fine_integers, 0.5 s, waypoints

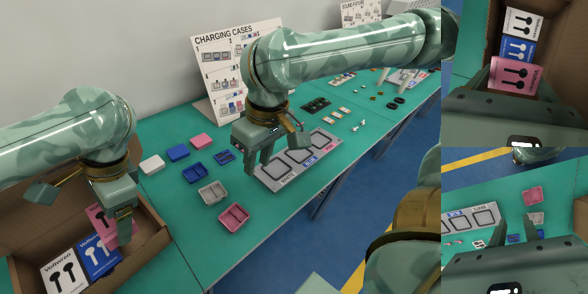R 372 -286 141, -2 0 -100, 0 100 0, 34. L 462 -5 100, -3 27 -96, 99 11 0, 89. Base. Camera 189 -50 468, 57 -44 -69, -61 -79 0
37204,-28595,14091,60,-31249,13,3394,46235,-489,9979,-19472,-21825,-2660,8870,0,0,0

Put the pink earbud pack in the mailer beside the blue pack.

37218,-28550,14023,60,-31246,-1,3394,46424,-1747,2675,-19524,-21877,-2665,8565,16,-50,6
